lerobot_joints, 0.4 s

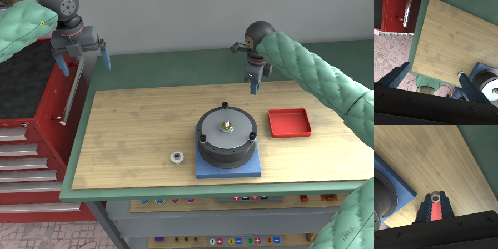R joints 118 55 -113 86 105 -92 -30, 842 -462 118, -1 -1 -100, 85 -53 0, 18. L joints 127 24 -104 80 -58 97 -126, 810 43 323, 0 0 -100, 0 -100 0, 110. Torso joints 469. Camera 58 -214 930, 64 0 -77, -10 -99 -8
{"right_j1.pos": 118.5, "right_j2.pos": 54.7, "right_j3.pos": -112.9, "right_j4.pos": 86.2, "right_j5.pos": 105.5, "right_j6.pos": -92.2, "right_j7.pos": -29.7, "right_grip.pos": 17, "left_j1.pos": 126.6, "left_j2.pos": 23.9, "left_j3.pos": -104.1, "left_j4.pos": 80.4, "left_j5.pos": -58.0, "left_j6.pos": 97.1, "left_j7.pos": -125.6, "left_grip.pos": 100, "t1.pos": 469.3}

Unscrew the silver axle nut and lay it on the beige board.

{"right_j1.pos": 115.9, "right_j2.pos": 54.5, "right_j3.pos": -116.8, "right_j4.pos": 85.6, "right_j5.pos": 104.3, "right_j6.pos": -85.9, "right_j7.pos": 4.9, "right_grip.pos": 0, "left_j1.pos": 126.6, "left_j2.pos": 24.0, "left_j3.pos": -104.0, "left_j4.pos": 80.5, "left_j5.pos": -58.0, "left_j6.pos": 97.1, "left_j7.pos": -125.6, "left_grip.pos": 100, "t1.pos": 468.6}
